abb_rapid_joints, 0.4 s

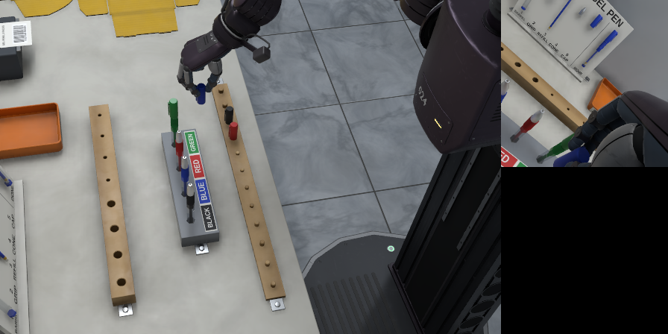R joints 101 65 -105 129 55 -71 75, 463 -204 197, -1 0 -100, 100 -5 -1, 9, tips 13 26 104, 20 47 105, 5 49 105, -8 34 52, -18 34 46. Torso joints 672. Base. Camera 670 664 1146, -21 -57 -80, -96 27 6
MoveAbsJ [101.3,64.6,-105.0,129.0,55.2,-71.1,74.9], vmax, fine, tool0;
g_MoveTo 9.4;
Set_thumb [12.6,26.3,104.5];
Set_index [20.1,47.3,105.4];
Set_middle [5.2,49.3,105.3];
Set_ring [-8.5,34.4,51.5];
Set_little [-18.2,33.7,46.4];
Set_torso [672.3];
Set_base [0.0,0.0,0.0];

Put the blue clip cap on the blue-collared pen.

MoveAbsJ [105.5,44.3,-110.1,119.1,57.2,-70.5,86.4], vmax, fine, tool0;
g_MoveTo 0.0;
Set_thumb [12.6,32.1,103.2];
Set_index [19.3,44.7,105.1];
Set_middle [5.1,46.7,104.3];
Set_ring [-8.6,33.6,52.1];
Set_little [-17.9,33.8,46.3];
Set_base [0.0,0.1,0.0];
